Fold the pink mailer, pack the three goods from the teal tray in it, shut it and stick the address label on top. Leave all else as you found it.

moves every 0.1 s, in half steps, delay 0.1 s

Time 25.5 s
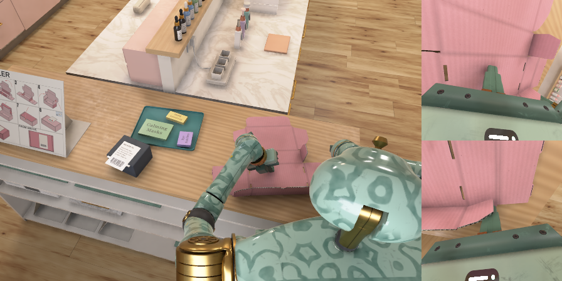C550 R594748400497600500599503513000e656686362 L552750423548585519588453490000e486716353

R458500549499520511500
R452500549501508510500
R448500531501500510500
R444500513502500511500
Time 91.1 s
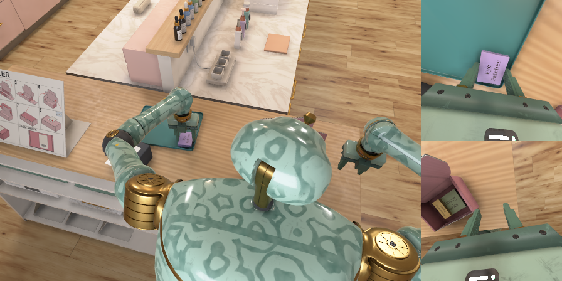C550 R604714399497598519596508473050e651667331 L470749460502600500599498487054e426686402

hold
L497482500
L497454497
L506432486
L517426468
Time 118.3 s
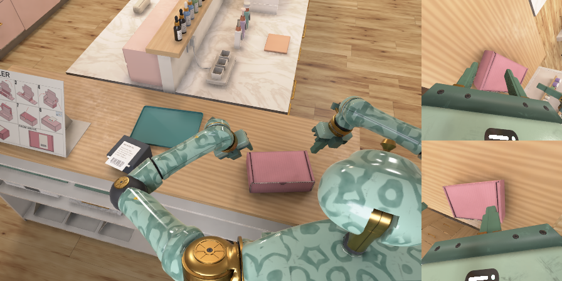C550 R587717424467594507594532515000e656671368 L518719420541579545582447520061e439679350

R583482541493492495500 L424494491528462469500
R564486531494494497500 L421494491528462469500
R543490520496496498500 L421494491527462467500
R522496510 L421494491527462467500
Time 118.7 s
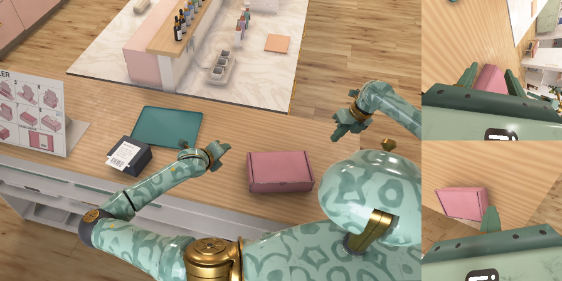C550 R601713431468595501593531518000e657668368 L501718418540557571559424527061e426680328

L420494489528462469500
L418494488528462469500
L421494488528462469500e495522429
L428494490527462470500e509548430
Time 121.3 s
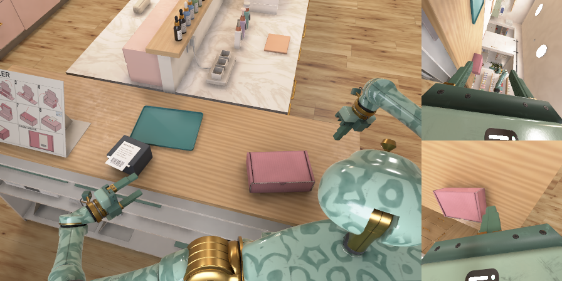C550 R602713431469595501593531518000e657668368 L437719389575504566502400504081e423685294

L496502498 B498524488
B497532484
B496539481
B496544479
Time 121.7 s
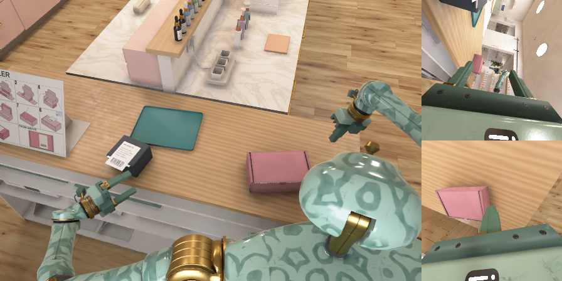C550 R597713428468595502594531515000e649668364 L431719392577504563502400504081e413685297

B496546478
B496549477
B496547477
B496544478
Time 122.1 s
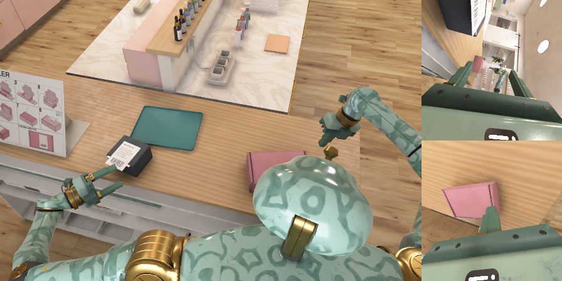C550 R584713423469595504595531508000e630668353 L416719399582504557502400504081e389685307

B496540481
B496535484
B497527487
B498518491
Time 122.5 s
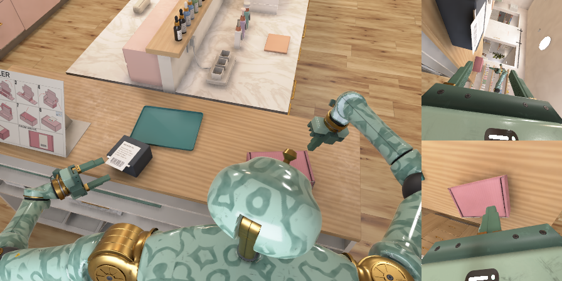C550 R576713420469595506595531503000e621668349 L407720405585504553503400504081e378685313

B499508496
hold
hold
hold
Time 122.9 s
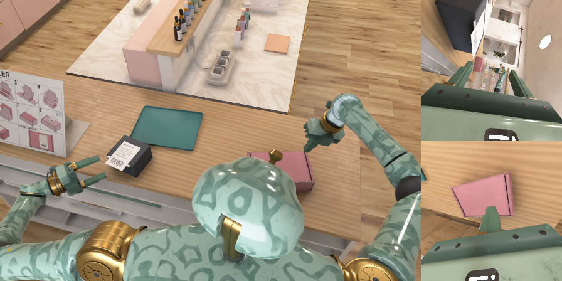C550 R574713419469595506595531501000e617668347 L405719407586504551503400504081e373685315

hold
hold
hold
L501522504500498500473
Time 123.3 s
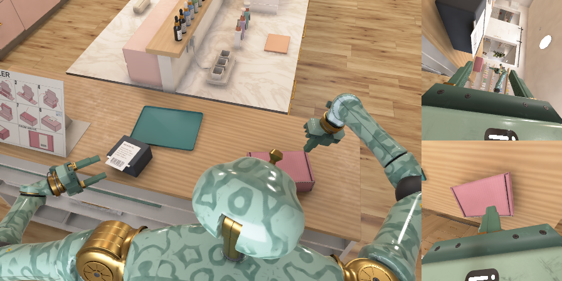C550 R574713419469595506595531501000e617668347 L405719407586504551503400504081e373685315

L502546509500498500460
L504548513500498500460
L508540517499498501476
L512526522
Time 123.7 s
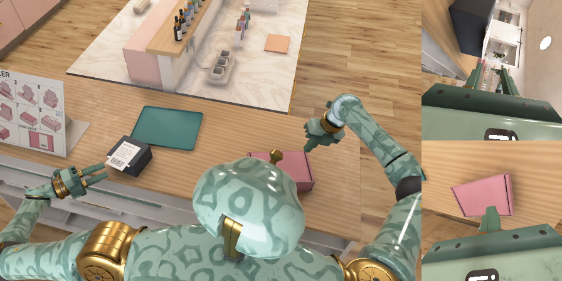C550 R574713419469595506595531501000e617668347 L406728409585504552502400504041e377693319

L514516528500498500489
L516510529
L514504528
L509500519
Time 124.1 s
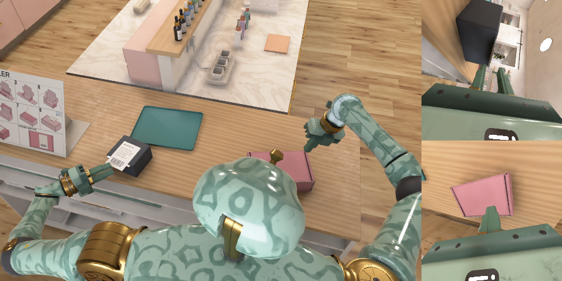C550 R574713419469595506595531501000e617668347 L409732415585504553502400504026e381697325

L504498510
hold
hold
L500500500500500500474
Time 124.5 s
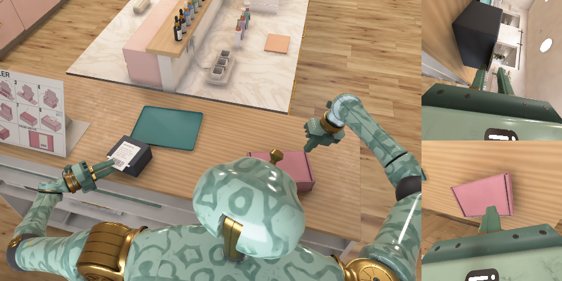C550 R574713419469595506595531501000e617668347 L410732417585504553502400504026e381697326

hold
hold
hold
hold
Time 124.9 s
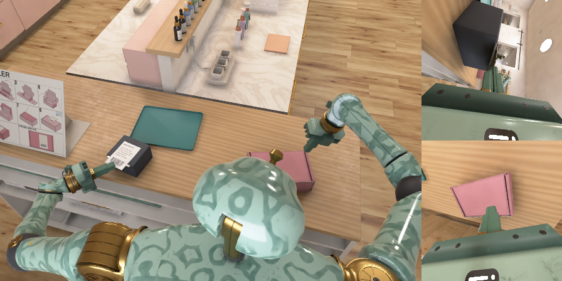C550 R574713419469595506595531501000e617668347 L410732417585504553502400505000e381697326

hold
L501498499
Le490480507
Le484466515
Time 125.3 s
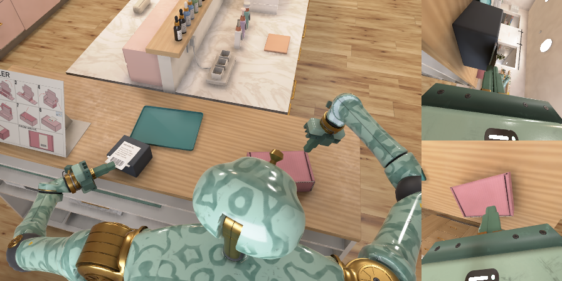C550 R574713419469595506595531501000e617668347 L410732417585504553502400505000e381697326

Le485466516
Le488470516
L499500499e491472517
Le494474517
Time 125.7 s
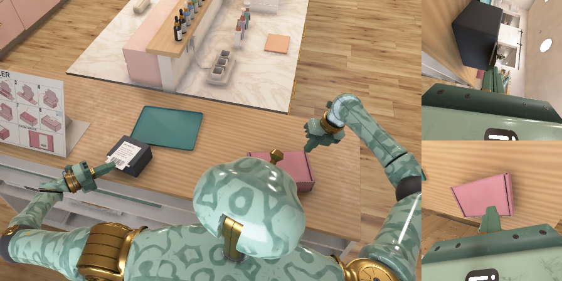C550 R574713419469595506595531501000e617668347 L411732417585504553502400504000e378690329

L499498499e495476515
L499498499e495478515
Le497478514
Le498480515
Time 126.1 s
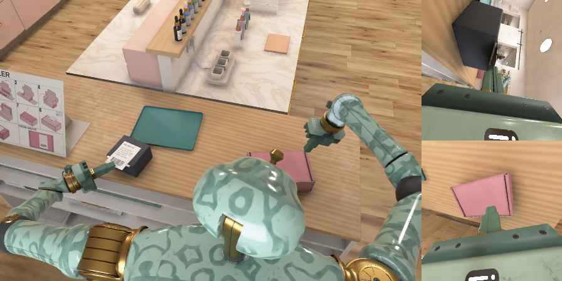C550 R574713419469595506595531501000e617668347 L410732417585504553502400504000e377685332

Le499482517
L497496497
L496476493501500499500
L494456487503500497500
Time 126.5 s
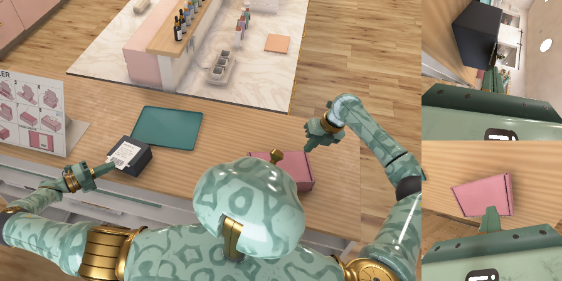C550 R574713419469595506595531501000e617668347 L411731417585504552502400504000e377681335

L499444484506500497500
L512442486506500497500
L542456489504496499500
L573476491503492500500
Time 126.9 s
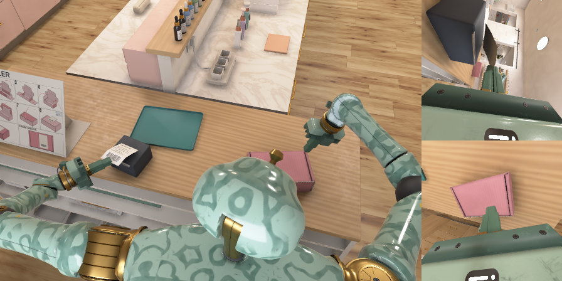C550 R574713419469595506595531501000e617668347 L411720415585501553500400501000e373672331

L599490493501490499500
L616500494500490500500
L623504496500490500500
L625504495500488500500
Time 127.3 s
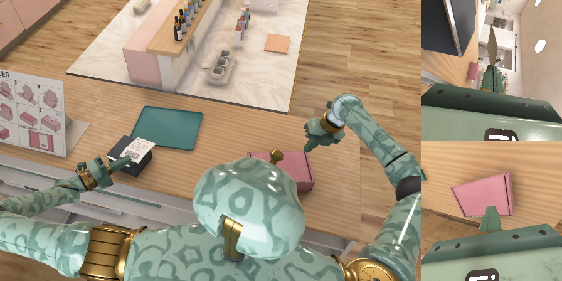C550 R574713419469595506595531501000e617668347 L435717413580500560500400500000e372670330

L624504493500488500500e515546516
L625502495500488500500e522560521
L626502496500488500500e532582517
L626504493500490500500
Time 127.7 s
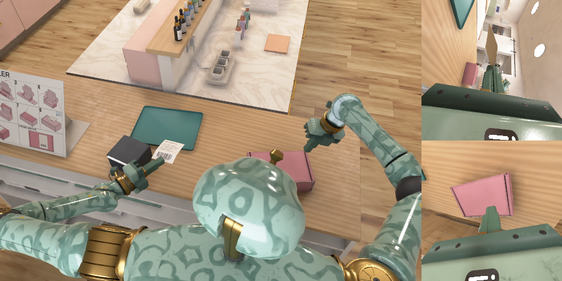C550 R574713419469595506595531501000e617668347 L459718412575500566500400500000e375678332

L621504493500490500500
L621504496500488500500e570598523
L621504496500488500500
L623504496500488503500
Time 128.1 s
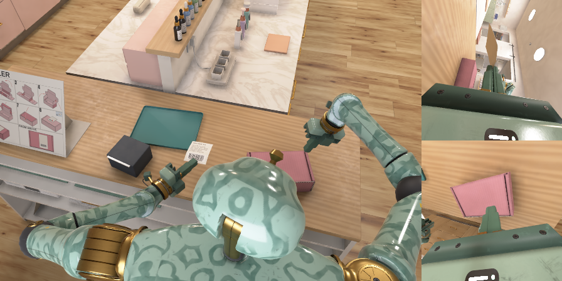C550 R574713418469595506595531501000e617668347 L489719411568499573499400500000e392705338

L626504496500488503500
L623506496500488500500
L623506496500488500500
L625504495499486501500
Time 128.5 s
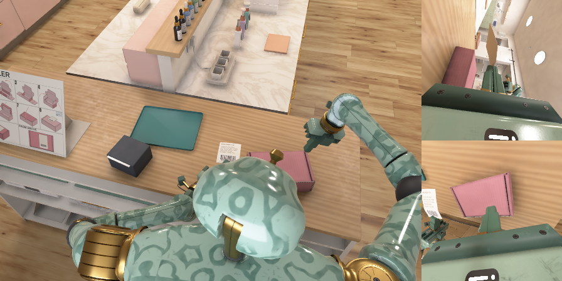C550 R574713419469595506595531501000e617668347 L517720410562499579500400499000e417719346

L625504495499486501500
L625504495500488500500
L618504496500488500500
L611502494499488501500
